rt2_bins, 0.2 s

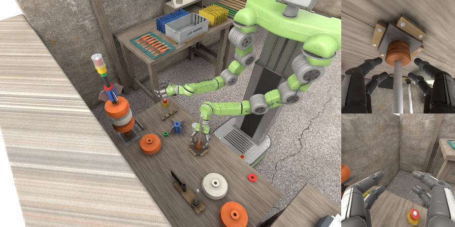R 506 -510 242, 42 -85 -31, -90 -44 -1, 62, tips 18 -39 146, 18 39 146, -18 39 147, -18 -39 147. L 529 -47 74, 51 29 -81, -50 87 0, 69, tips 19 43 147, 18 -43 147, -18 -31 146, -18 31 146. Base. Camera 1052 405 1235, -36 -52 -77, -78 62 -6

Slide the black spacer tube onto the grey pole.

0 128 128 128 128 128 128 130 128 128 128 128 128 128 128 128 128 128 128 128 112 119 138 128 128 128 116 128 127 127 128 129 128 128 127 128 128 129 128 128 128 128
